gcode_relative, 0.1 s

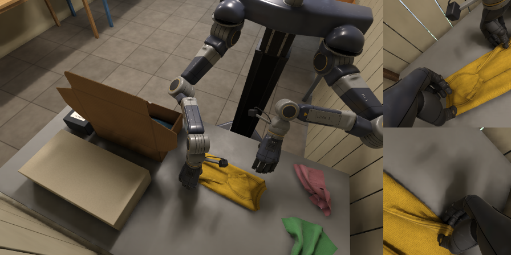R 571 -117 804, -42 -1 -91, 91 0 -42, 27, tips 15 26 124, 21 67 125, 4 68 125, -13 68 122, -28 70 109. L 457 88 901, 0 0 -100, -100 1 0, 25, tips 15 -27 124, 21 -66 125, 4 -67 125, -12 -66 122, -27 -69 109. Base. Camera 912 -22 1642, -55 -21 -81, -40 92 4

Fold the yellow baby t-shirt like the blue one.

T1 G91 G1 X-0.4 Y0.3 Z-0.5 A0.0 B0.0 C0.0 S24.4
T1 M100 (thumb) 0.0 1.7 -0.2
T1 M100 (index) 0.0 -2.0 0.0
T1 M100 (middle) 0.0 -3.0 0.0
T1 M100 (ring) 0.0 -2.5 0.0
T1 M100 (little) -0.1 -2.1 0.0
T2 G91 G1 X0.0 Y0.0 Z0.0 A0.0 B0.0 C0.0 S25.0
